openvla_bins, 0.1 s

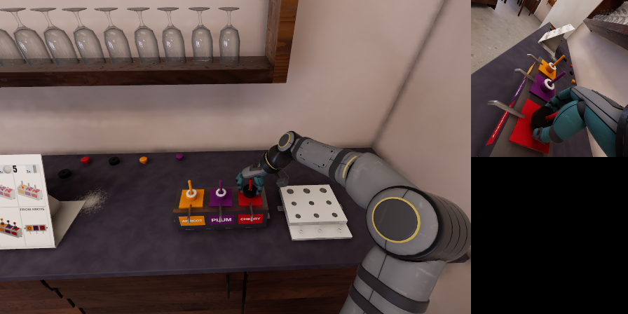R 46 107 695, 0 78 63, -96 -18 23, 38, tips 13 14 105, 18 63 106, 3 64 105. Base. Camera 662, 0 -78 -63

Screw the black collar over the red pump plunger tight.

128 128 128 128 157 152 73 128 128 128 128 128 128 128 128 128 128 128 128
